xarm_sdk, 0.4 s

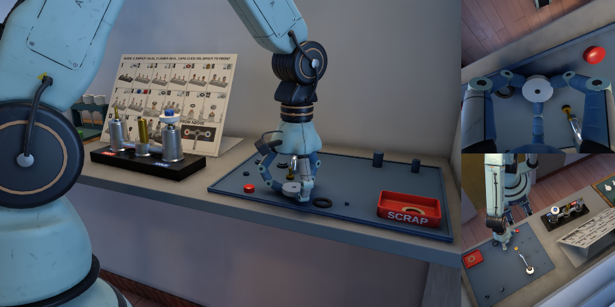R 337 -213 14, 0 0 -100, 78 63 0, 42, tips 0 -30 134, 25 14 132, -25 15 133. Base. Camera -257 -404 308, 83 46 -32, 48 -88 -2
arm.set_servo_cartesian([337.3, -212.9, 14.0, -179.9, 0.1, 129.0])
arm.set_gripper_position(252)
arm.move_thumb(0.0, -29.8, 133.9)
arm.move_index(24.8, 14.3, 132.1)
arm.move_middle(-24.8, 14.6, 132.5)
base.move(0.0, 0.0, 0.0)

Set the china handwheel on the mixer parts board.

arm.set_servo_cartesian([337.6, -213.4, 15.0, -179.9, 0.1, 129.0])
arm.set_gripper_position(244)
arm.move_thumb(0.0, -30.8, 134.4)
arm.move_index(25.3, 14.8, 132.1)
arm.move_middle(-25.4, 15.2, 132.6)
base.move(-0.1, 0.0, 0.0)
